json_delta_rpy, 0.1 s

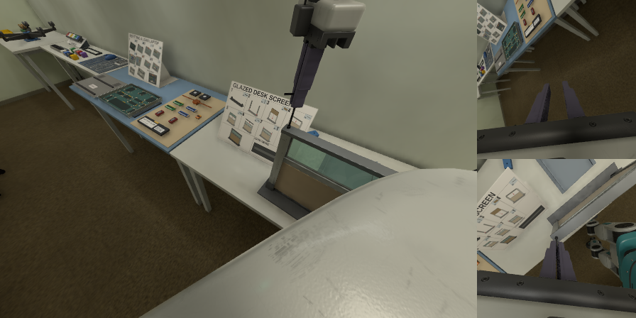R 373 -314 392, 0 0 -100, -92 40 -1, 4. L 440 376 358, 64 -12 -76, -76 -20 -61, 27. Base. Head -28 50. Camera 138 -36 585, 57 -30 -77, -47 -88 0

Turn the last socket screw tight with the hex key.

{"right": {"position": {"x": 0.0, "y": 0.3, "z": 0.9}, "rotation": {"roll": 0.0, "pitch": 0.2, "yaw": 9.4}, "grip": 0.00}}
